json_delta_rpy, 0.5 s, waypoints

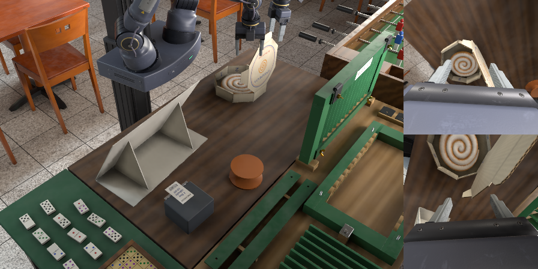R 490 5 268, 1 7 -100, 90 44 4, 80. L 521 200 268, -1 -7 -100, 72 -69 4, 80. Base. Camera 1013 -1228 1046, -38 63 -68, 86 51 0

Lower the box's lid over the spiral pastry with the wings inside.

{"right": {"position": {"x": -22.8, "y": 4.6, "z": -14.4}, "rotation": {"roll": 0.1, "pitch": -0.2, "yaw": -0.3}}, "left": {"position": {"x": -22.6, "y": 4.6, "z": -14.3}, "rotation": {"roll": 0.0, "pitch": -0.1, "yaw": -0.3}}, "base": {"forward": 0.0, "left": -0.1, "turn_left": 0.0}}
